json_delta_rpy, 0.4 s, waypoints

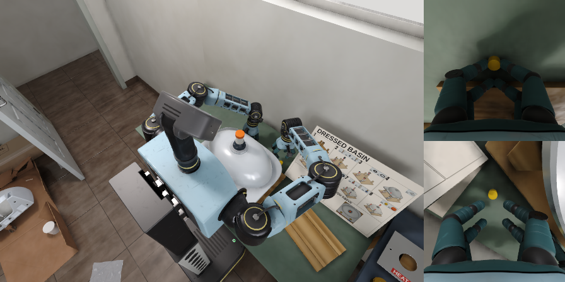R 530 -76 68, -1 0 -100, -72 70 0, 29, tips 19 -23 131, 19 22 131, -19 22 131, -19 -22 131. L 504 122 18, -14 0 -99, -1 -100 0, 15, tips 19 15 131, 19 -16 131, -19 -7 128, -19 7 128. Base. Camera -82 -301 1013, 36 47 -81, 73 -68 -7

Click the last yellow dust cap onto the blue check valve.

{"right": {"position": {"x": -0.7, "y": 0.3, "z": -10.3}, "rotation": {"roll": 0.1, "pitch": -0.4, "yaw": -0.1}, "thumb": {"thumb_x": 0.0, "thumb_y": -0.2, "thumb_z": 0.0}, "index": {"index_x": 0.0, "index_y": 0.3, "index_z": 0.1}, "middle": {"middle_x": 0.0, "middle_y": 0.3, "middle_z": 0.1}, "ring": {"ring_x": 0.0, "ring_y": -0.3, "ring_z": 0.1}}, "left": {"position": {"x": -0.1, "y": 0.0, "z": -0.2}, "rotation": {"roll": -0.1, "pitch": 0.1, "yaw": 0.0}, "grip": 0.00, "thumb": {"thumb_x": 0.0, "thumb_y": -7.8, "thumb_z": -2.9}, "index": {"index_x": 0.0, "index_y": 13.4, "index_z": -5.0}, "middle": {"middle_x": 0.0, "middle_y": 2.3, "middle_z": -1.0}, "ring": {"ring_x": 0.0, "ring_y": -2.1, "ring_z": -1.1}}}
